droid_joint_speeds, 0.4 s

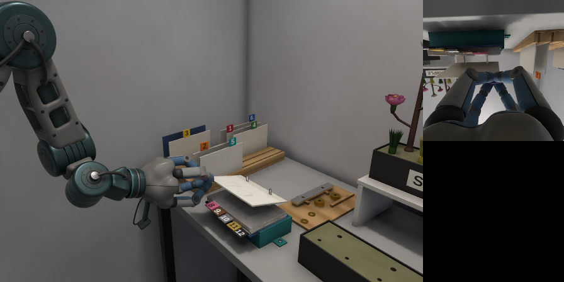R joints -15 2 48 129 43 -65 1, 744 42 110, 96 -6 -27, 24 68 70, 2, tips 0 -8 156, 10 0 154, 0 13 155, -14 0 155. Torso joints 587. Base. Camera 361 -505 471, 56 75 -37, 80 -60 -2

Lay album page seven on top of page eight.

[-0.02, 0.02, 0.03, -0.02, 0.01, -0.01, 0.01, 1.00, 0.000, 0.000, -0.003, 0.000, 0.000, 0.000, 0.000, 0.000, -0.002, 0.000, 0.000, 0.000, 0.000, 0.000, 0.000, 0.000]
